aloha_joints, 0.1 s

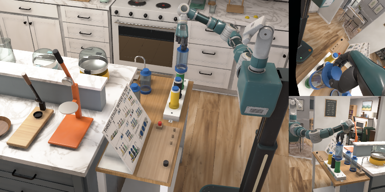R joints 98 81 -77 77 126 -112 -85, 408 -446 1215, 0 0 -100, -9 100 0, 34, tips 16 21 124, 24 70 125, 6 71 125, -10 43 56, -22 42 51. Torso joints 790. Base. Camera 415 1377 2185, 10 -79 -60, -99 -14 2
[1.703, 1.415, -1.343, 1.343, 2.194, -1.946, -1.486, 0.35, 0.016, 0.021, 0.124, 0.024, 0.070, 0.125, 0.006, 0.071, 0.125, -0.010, 0.043, 0.056, -0.022, 0.042, 0.051, 0.790, 0.000, 0.000, 0.000]

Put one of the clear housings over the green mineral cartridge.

[1.662, 1.425, -1.356, 1.355, 2.193, -1.920, -1.537, 0.20, 0.018, 0.043, 0.118, 0.023, 0.058, 0.123, 0.006, 0.059, 0.121, -0.010, 0.044, 0.056, -0.021, 0.041, 0.052, 0.790, 0.000, 0.000, 0.000]
